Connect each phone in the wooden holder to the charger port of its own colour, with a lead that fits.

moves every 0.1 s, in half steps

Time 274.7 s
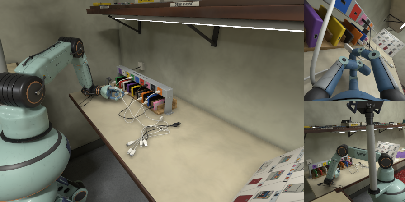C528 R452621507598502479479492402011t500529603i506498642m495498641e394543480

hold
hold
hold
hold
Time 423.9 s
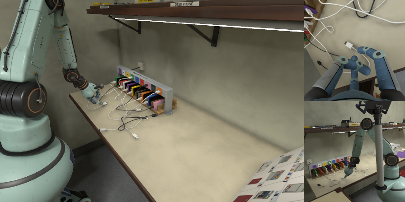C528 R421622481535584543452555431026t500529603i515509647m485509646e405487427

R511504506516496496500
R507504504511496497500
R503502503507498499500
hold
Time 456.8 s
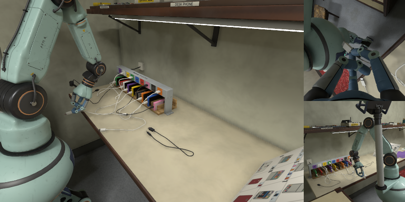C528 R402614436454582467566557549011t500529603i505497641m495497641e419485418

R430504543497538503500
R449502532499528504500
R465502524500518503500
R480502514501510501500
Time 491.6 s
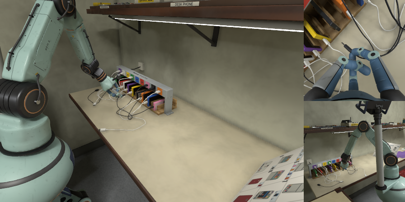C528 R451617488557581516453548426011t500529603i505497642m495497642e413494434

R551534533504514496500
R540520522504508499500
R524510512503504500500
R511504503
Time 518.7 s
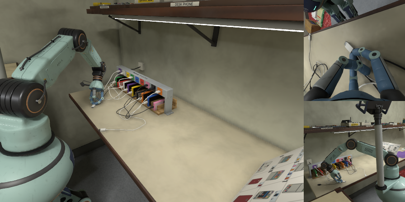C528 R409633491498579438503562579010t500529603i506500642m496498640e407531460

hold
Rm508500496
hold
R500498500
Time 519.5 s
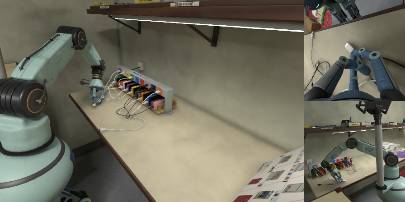C528 R410629491501579438498562579011t500529603i505501642m494500642e407528459

R528490491500464500500
R530498490500462500500
R524502493500468500500
R516504496500478500500
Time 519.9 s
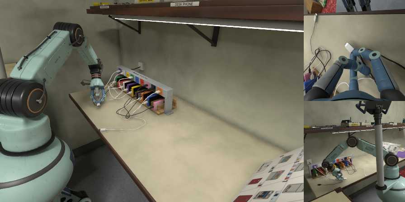C528 R416628489515579440480562576011t500529603i505501642m494500642e405524458

R510502498500486500500
R504502499
hold
R501500499500498500500
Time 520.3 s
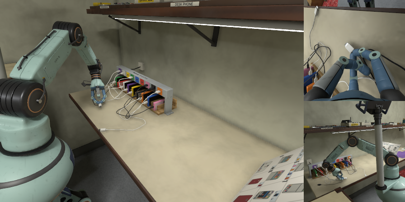C528 R418629488520579442473561574011t500529603i505501642m494500642e405524458

hold
R500500500
hold
hold
R513498507500488500500
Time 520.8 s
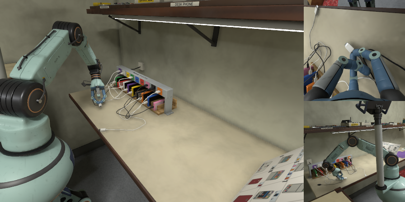C528 R418629489521579442472561574011t500529603i505501642m494500642e405524458

R523498514501478499500
R527500515501474499500
R527504515499472499500
R526508514499474499500
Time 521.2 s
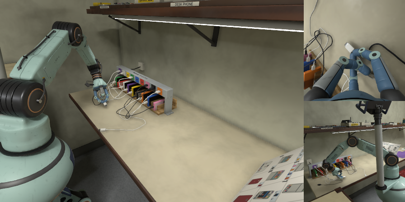C528 R424629492533579448458562566011t500529603i505501642m494500642e404524458

R521510512500478500500
R514508508500486500500
R510506504501492499500
R506504503501496499500
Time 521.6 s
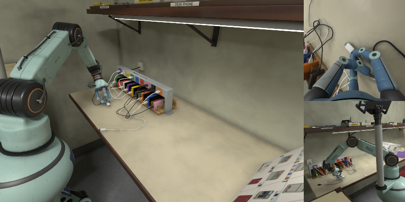C528 R427631494538579451452562563011t500529603i505501642m494500642e404525458

R501502501500498500500
R500500500
hold
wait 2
Ri503508503m493508505
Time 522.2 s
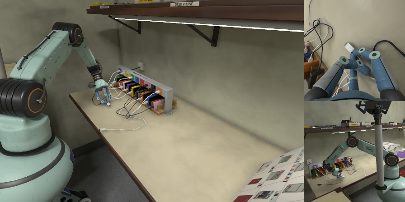C528 R427631494538579451452562562011t500529603i505501642m494500642e404525458

Ri508508504m491509505
Ri510506504m489509505
Rm494505502
Rm498502501
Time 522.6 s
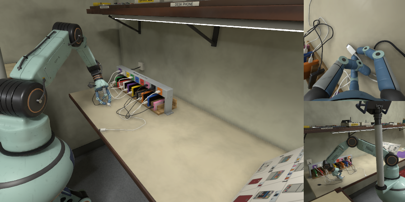C528 R427631494538579451452562562025t500529603i514508646m485508646e404525458

Rm498502501
Rm498503501
hold
Rm497504502
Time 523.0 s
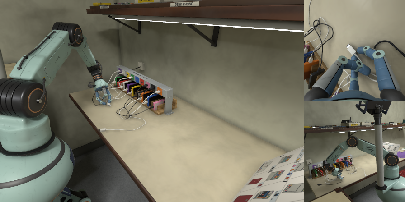C528 R427631494538579451452562562025t500529603i514508646m485508646e404525458

hold
hold
R503500506500508500500m496505502
R504498510501514501500
R503502508500510503500
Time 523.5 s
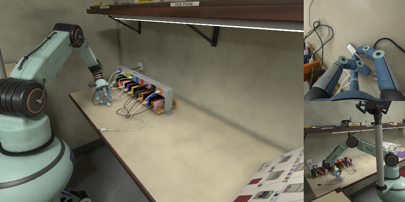C528 R428630495535579450455561565026t500529603i515508646m484509647e405526459

R501508504
R501512501500502500500m498503502
R500512500m498504502
R501514499i500502501m498506503
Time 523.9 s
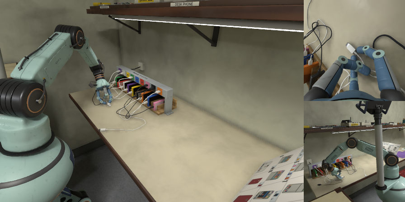C528 R428631496534579449456561566025t500529603i515506646m485506646e405528459

Ri500505502m498509504
R501512496i500509502m498513504
Ri500512503m497516505
Ri500515503m496519504
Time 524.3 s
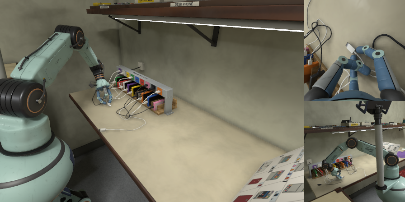C528 R428631496534579449456561566024t500529603i515506646m486505646e405528459

Ri500517503m495522504
hold
hold
hold
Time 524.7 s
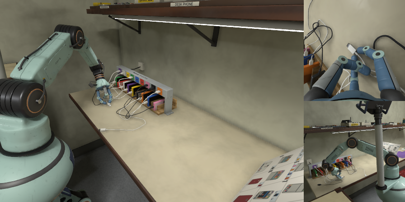C528 R428630495534579449456561566025t500529603i514508647m485508647e405527459

Ri488493496m512493496
Ri481489489m519489489
hold
Ri489494492m512494492
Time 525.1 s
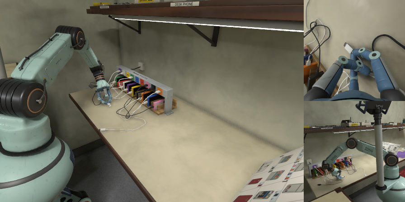C528 R428632495534579449456561566010t500529603i505501642m494501643e406528460

Rm512496493
Rm512497493
Ri489498494
hold
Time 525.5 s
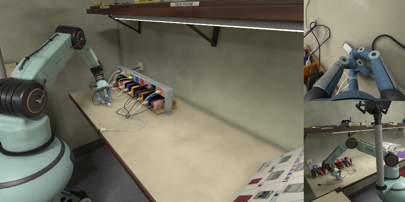C528 R428633495534579449456561566011t500529603i506498641m495498642e406528460

hold
hold
hold
hold
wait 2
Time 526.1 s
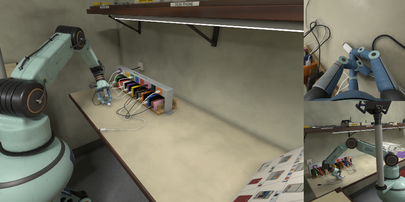C528 R428633495534579449456561566011t500529603i505498641m495498642e406528460

hold
hold
hold
hold
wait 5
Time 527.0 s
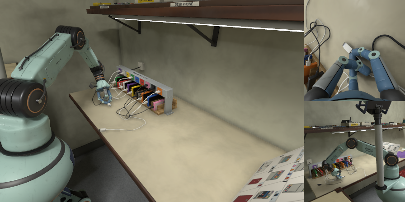C528 R428633495534579449456561566011t500529603i505498641m495498642e406528460

hold
hold
hold
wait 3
R496474504503492500500
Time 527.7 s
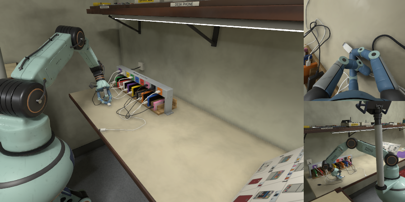C528 R428633495534579449456561566011t500529603i505498641m495498642e406528460

R492448509504484501500
R486428511504468504500
R483422517504452507500
R485438516503456506500
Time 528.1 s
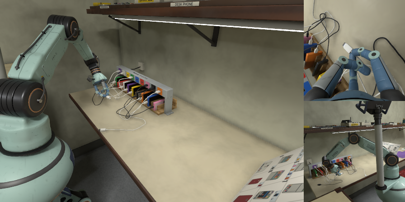C528 R426621498540581458444558559011t500529603i505498641m494498642e402515454

R492472509500476503500
hold
R501502501
hold
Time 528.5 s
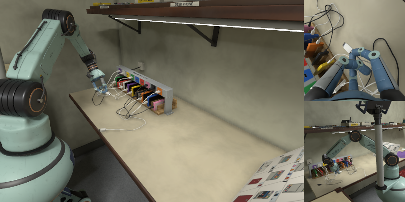C528 R425615500545582465434557549011t500529603i505498641m494498642e401512452

R500498500500500500500
R496486504499482501500
R490468513497460503500
R486458517494446503500
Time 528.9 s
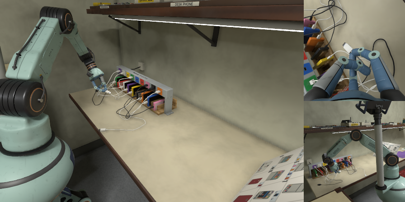C528 R424612501549582471427557538011t500529603i505498641m494498642e399509449

R487458519493444501500
R489462520492444500500
R492464523492442500500
R495468526491442497500
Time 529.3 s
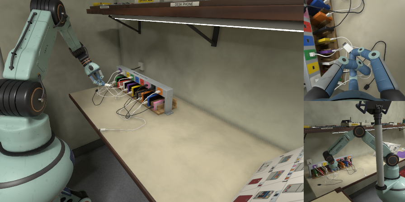C528 R422603506557582489418557501011t500529603i505498641m494498642e396501443

R498472528490442496500
R503478534487444493500
R508482538486446492500
R518490545487448490500
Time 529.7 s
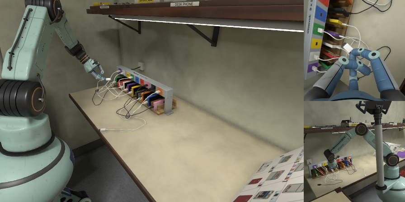C528 R422598514562579507429559463011t500529603i505498641m494498642e395498440

R527496552487450490500
R543504562489460489500
R557508567494472489500
R563514564500484492500
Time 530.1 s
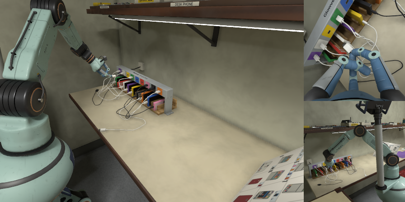C528 R431598527564575519448560439011t500529603i505498641m494498642e398502444

R559516554504496496500
R549516542506504497500
R539512529506506497500
R523508517
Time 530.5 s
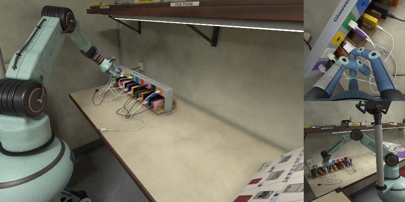C528 R441601536565573521450562440011t500529603i505498641m494498642e402510450

R510504507
R503500503503500500500
hold
hold
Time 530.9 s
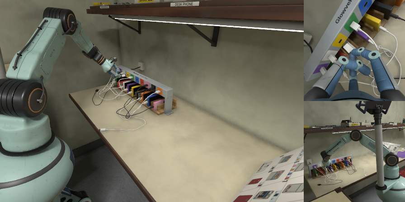C528 R443602538566572521450563441011t500529603i505498641m494498642e403511450

hold
R499500501487500493500
R497500506473500485500
R496502507472500483500
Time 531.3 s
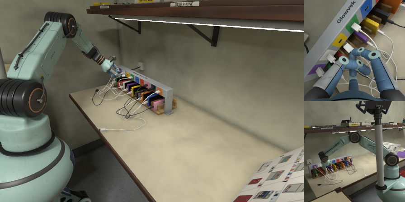C528 R443602538571569513454559434011t500529603i505498641m494498642e401515453

R497502506476500485500
R499500501483498489500
R500498500490498493500
hold
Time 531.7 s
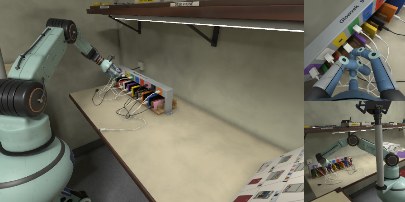C528 R443602538575566506458555427011t500529603i505498641m494498642e399521457

R501500501
hold
hold
hold
R504498504493500499500
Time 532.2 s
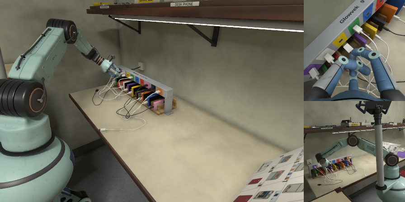C528 R443602538576565506459555427011t500529603i505498641m494498642e399521457

R509496508487500496500
R509498511486500495500
R509498511489500494500
R507502507
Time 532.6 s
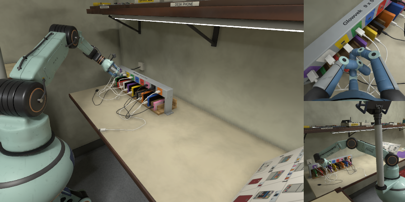C528 R445601540577563500460549423011t500529603i505498641m494498642e399528460

R506504503497500500500
R504504501
R503506503
R503506503
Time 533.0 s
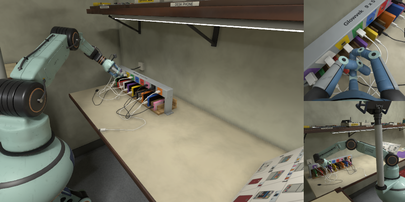C528 R446602541578563499460548422011t500529603i505498641m494498642e399530461

R503506503
R503504503
R503504503
R503500503
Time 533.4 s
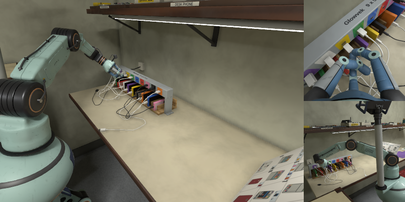C528 R447603541578563499460548422011t500529603i505498641m494498642e399531461

R504498504
R504496504
R507498504
R507498504
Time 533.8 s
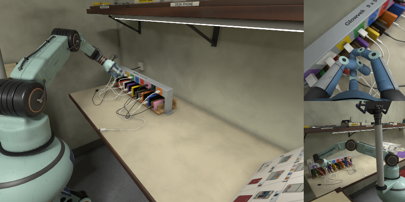C528 R447602542578563499460548422011t500529603i505499641m494499642e400531462

hold
hold
hold
R507500504
R509502506
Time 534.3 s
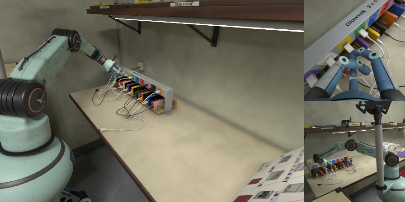C528 R447602542578563499460548422010t500529603i505500642m494500642e400532462

R513502507
R516500510
R517500514
R516500513
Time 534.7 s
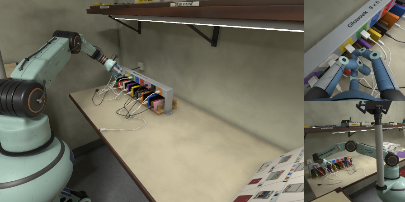C528 R448602544578563499460548422011t500529603i506503642m495503642e400534462

R513502507m512492491
R510504501i488492493
R507506499m513491491
R504504499i489494493m514492490
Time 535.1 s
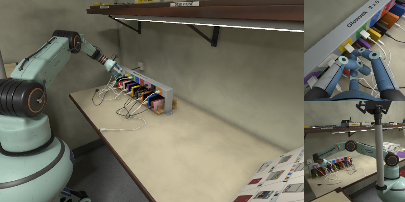C528 R448602543578563499460548422010t500529603i505501642m495501642e400533462

R506504500m515493489
hold
hold
Ri505507505m496506504
Ri509509505m490509505
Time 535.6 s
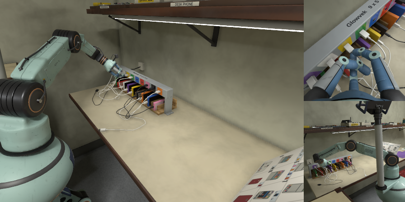C528 R448602543578563499460548422011t500529603i506500642m495500642e400533462

Ri511510505m489510505
Ri511509503m485512505
Ri504503501m494505502
Ri500499500m499500500
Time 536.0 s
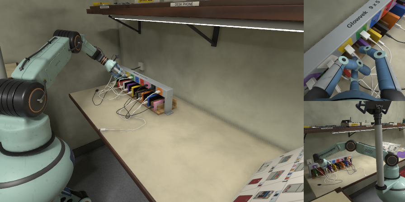C528 R449603543578563499460548422032t500529603i517511647m482512648e400533462

Ri498498499m503497499
Ri498498499
hold
Rm501499500
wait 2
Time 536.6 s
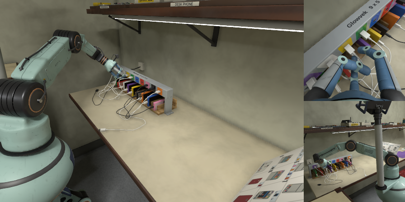C528 R449603543578563499460548422027t500529603i515509646m485509647e400533462

R486482509
R470462513
R455446506506492497500
R448440496511484494500
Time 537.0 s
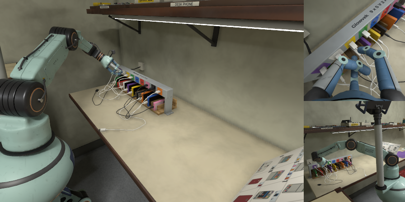C528 R442594545579562504464551422027t500529603i515509646m485509647e397530461

R440448484517478497500
R433468474520474500500
R423488467523468505500
R413506463523464511500
